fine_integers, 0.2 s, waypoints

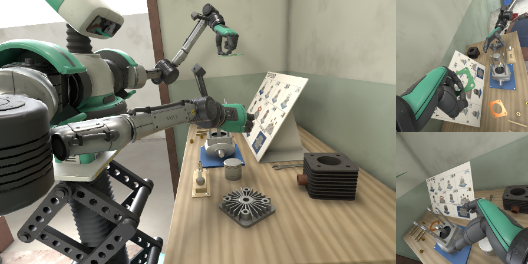R 442 -11 169, -14 87 -47, 99 16 0, 96, tips 15 -12 123, 21 106 124, 4 106 125, -13 107 122, -28 104 102. L 481 325 350, -2 -8 -100, -59 81 -5, 1, tips 18 -34 106, 18 -56 109, 6 -45 63, -10 -43 56, -21 -41 51. Base. Camera 387 -666 347, -5 95 -30, 100 2 -9
44172,-1078,16930,-14136,-16613,-8502,9600,1497,-1204,12306,2110,10565,12424,397,10633,12532,-1253,10669,12162,-2813,10436,10223,48074,32535,34969,9509,-29421,1068,98,1752,-3428,10631,1848,-5576,10908,627,-4476,6275,-1000,-4286,5634,-2147,-4148,5085,0,0,0

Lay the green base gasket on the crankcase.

44163,-1056,16909,-14140,-16609,-8500,9600,1492,-1200,12307,2112,10562,12425,393,10631,12533,-1256,10666,12164,-2815,10434,10224,45254,24470,28969,5764,-30249,1052,98,1867,-4336,10135,2049,-4575,10283,624,-4474,6205,-1031,-4323,5683,-2181,-4150,5163,28,74,5
